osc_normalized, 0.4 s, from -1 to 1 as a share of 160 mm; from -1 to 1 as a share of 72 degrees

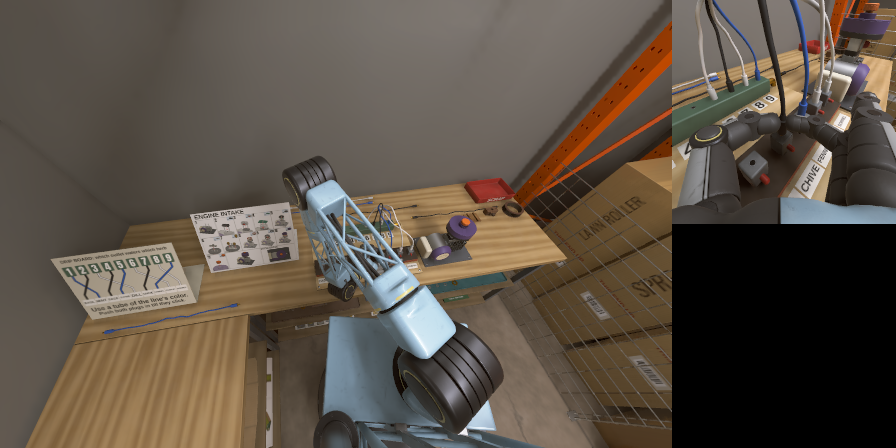R 549 33 98, 76 -62 -22, -63 -77 -1, 5, tips 0 -17 157, 30 101 174, 0 12 160, -30 102 174. Base. Head 3 53. Camera 14 207 1004, 60 3 -80, 5 -100 0

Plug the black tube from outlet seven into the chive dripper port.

[-0.005, -0.003, -0.061, 0.000, 0.000, 0.000, 1.00, 0.000, 0.000, 0.000, 0.000, 0.000, 0.000, 0.000, 0.000, 0.000, 0.000, 0.000, 0.000, 0.000, 0.000, 0.000, 0.000, 0.000]
